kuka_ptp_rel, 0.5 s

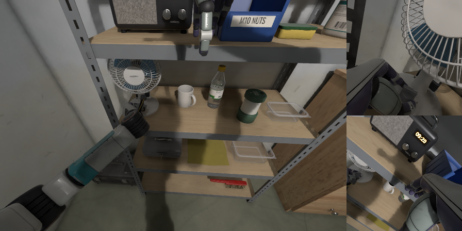R joints 110 26 -60 114 78 -115 79, 451 -29 1183, 0 0 -100, 100 0 0, 93, tips 15 -10 122, 21 103 119, 4 105 123, -13 105 119, -28 101 98. L joints 33 28 -38 103 -21 -73 137, 660 198 846, 84 -27 -47, -30 -95 0, 9, tips 16 -24 122, 16 -65 123, 7 -32 70, -8 -28 65, -17 -31 57. Torso joints 333. Camera 147 6 1247, 75 5 -66, 6 -100 0

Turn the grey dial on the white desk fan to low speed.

L: GRIP(13.6)
L: SET_thumb({thumb_x -0.6, thumb_y 7.4, thumb_z 1.2})
L: SET_index({index_x -0.9, index_y -7.1, index_z 0.7})
L: SET_middle({middle_x 0.0, middle_y 0.1, middle_z 1.1})
L: SET_ring({ring_x 0.2, ring_y 0.4, ring_z 0.4})
